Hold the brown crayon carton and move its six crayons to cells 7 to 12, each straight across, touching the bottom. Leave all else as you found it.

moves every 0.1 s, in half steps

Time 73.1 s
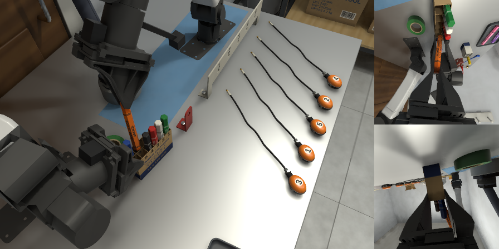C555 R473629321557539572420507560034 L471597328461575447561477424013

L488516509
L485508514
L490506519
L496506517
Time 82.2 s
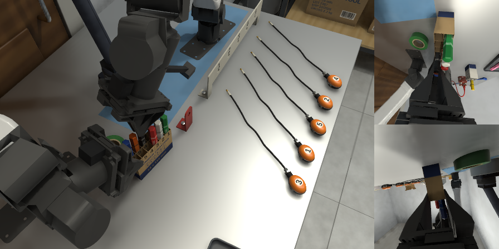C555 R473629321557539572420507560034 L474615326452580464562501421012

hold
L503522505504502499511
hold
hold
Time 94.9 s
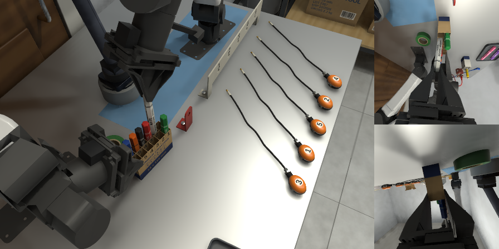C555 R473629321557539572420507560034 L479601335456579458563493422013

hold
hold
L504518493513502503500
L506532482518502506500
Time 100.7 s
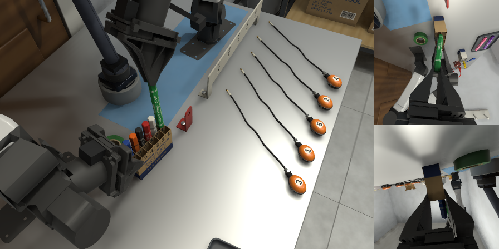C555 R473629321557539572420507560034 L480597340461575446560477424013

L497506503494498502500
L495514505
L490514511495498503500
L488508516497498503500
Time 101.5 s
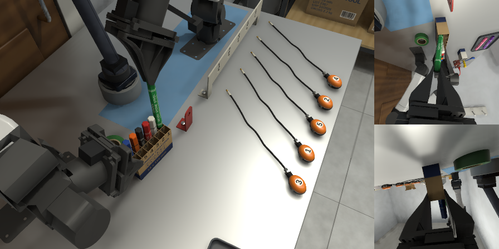C555 R473629321557539572420507560034 L479599343462573443562475426013

L512516484531502508500
L515518471540502512500
L513516478534500512500
hold
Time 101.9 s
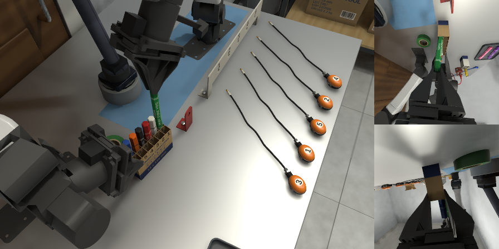C555 R473629321557539572420507560034 L481601338456579456563492422013

hold
hold
L504518491513504503500
L506534482520506505500
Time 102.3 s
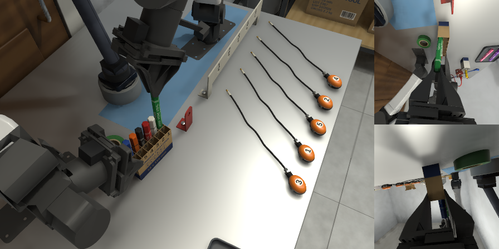C555 R473629321557539572420507560034 L482602337455580459562495422013

L504558484
L502570493
L500568500
L502566501
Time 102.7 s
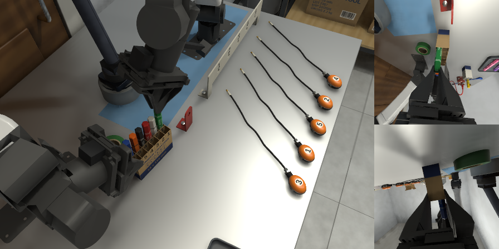C555 R473629321557539572420507560034 L482612336453581464561500421013

L502546501
hold
hold
L504512501
L504512501500502500510
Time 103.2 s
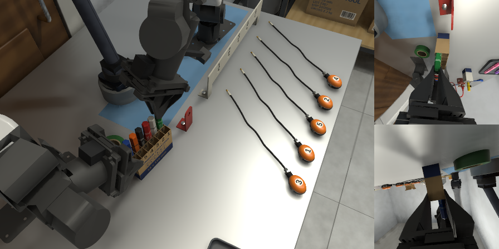C555 R473629321557539572420507560034 L482615336453581464561500421013

hold
hold
hold
L502502499
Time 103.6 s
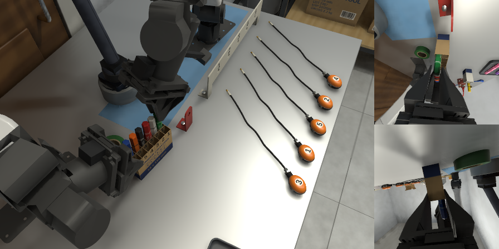C555 R473629321557539572420507560034 L482616336453581464561500420023

L501478498
L506450498498500501500
L528430503496500501500
L552428509
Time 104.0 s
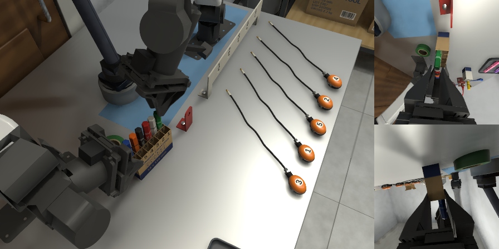C555 R473629321557539572420507560034 L483611336453581465561501421023

L581444527496500501500
L599458538498500501500
L608460540496500501500
L608460536494500502500
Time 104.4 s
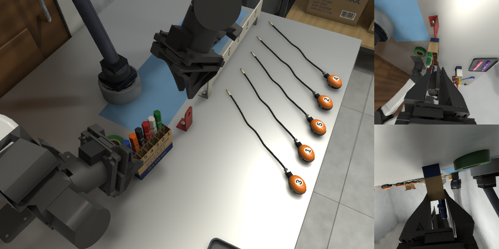C555 R473629321557539572420507560034 L499605341454581465561500421023

L608466534497502503500
L610472535499502502500
L607474536
L600476534
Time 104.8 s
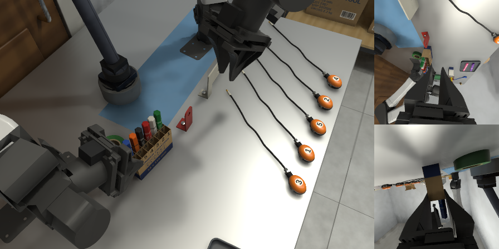C555 R473629321557539572420507560034 L518601348454581464561500421023

L579482527
L558488518
L534492510
hold
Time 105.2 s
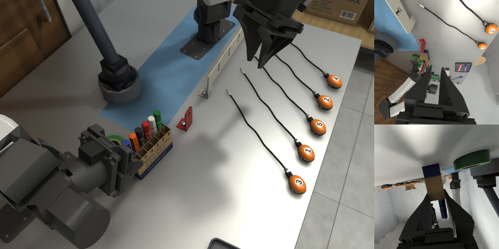C555 R473629321557539572420507560034 L529598352453581464561500421023

hold
hold
R498504501501500502524
hold
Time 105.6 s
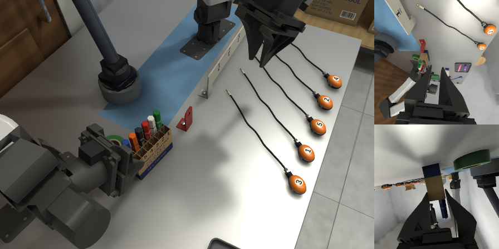C555 R473629321557539572420507560050 L529598352454581464561500421023

hold
hold
R498502501499500502500
R505496503491500504500
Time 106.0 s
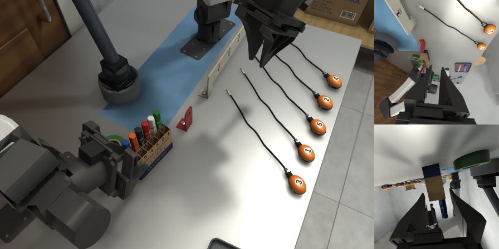C555 R473629321557540572420506560058 L529598352454581464561500421023

R511490503481500507500
R516488506470502512500
R518486508465504517500
R519490510466506521500
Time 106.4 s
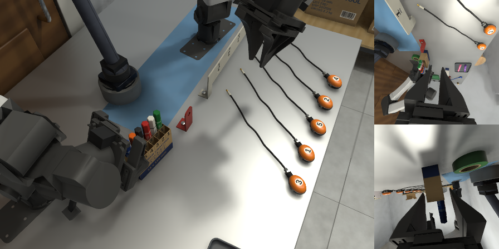C555 R474629323552554566419507558058 L529598352454581464561500421023

R519496510470506520497
R515498509475504517500
R510500506479502514500
R509498504486502508497
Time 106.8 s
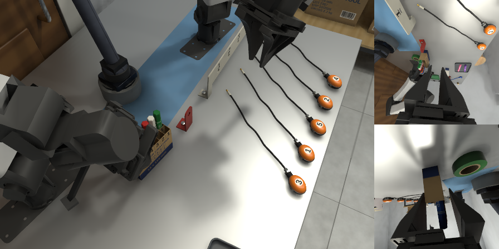C555 R475629325545570555419507559052 L529598352454581464561500421023

R506496500493502504500
R506494498498502501497
R506494498
R504494499498502501497
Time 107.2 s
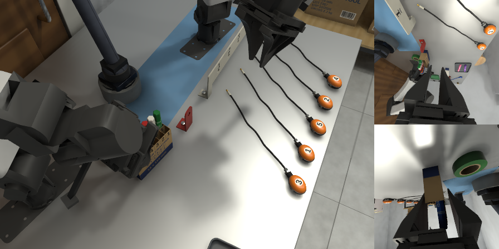C555 R475629325545572554419507559046 L529598352454581464561500421023

hold
hold
R504496499
hold
R504496499500500500497
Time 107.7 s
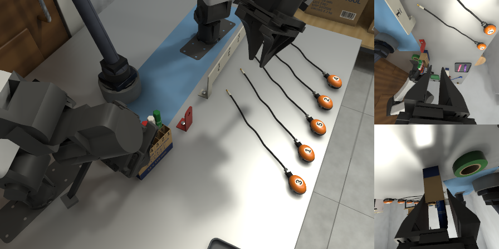C555 R476629325545572553419507559046 L529598352454581464561500421023

R504494499500500500496
hold
R504494501499500498497
hold
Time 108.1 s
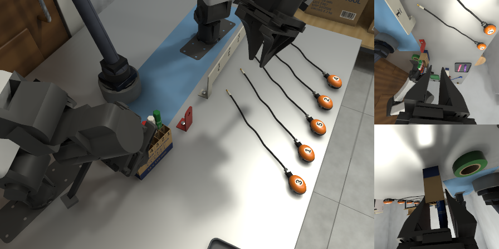C555 R476630325545572553419506559039 L529598352454581464561500421023

R504494499499500498497
hold
R504494501499500498497
hold
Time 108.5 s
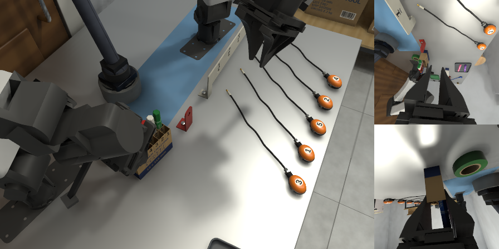C555 R476629325545572553420506559034 L529598352454581464561500421023

hold
R504494499
hold
hold
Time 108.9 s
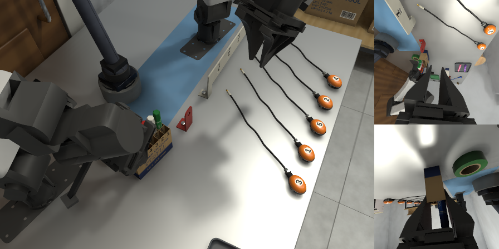C555 R476629325545572553420506559034 L529598352454581464561500421023

R506472500501502496500
R514450498502506493500
R535442493502518491500
R558446485503532489500
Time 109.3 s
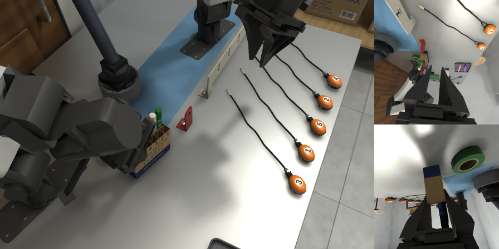C555 R476626324546572551422506562034 L529598352454581464561500421023

R564466477503546489500
R564480475504550491500
R561482474504554491500
R555484471506554490500
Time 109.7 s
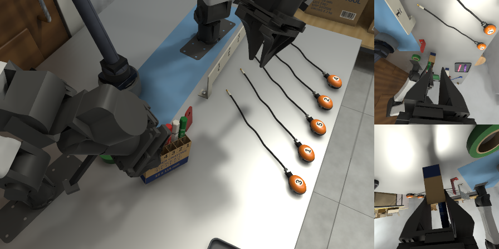C555 R485624319560571536442507582034 L529598352454581464561500421023

R546480470505554488500
R535478468505554486500
R524480467505554488500
R516482465505554488500
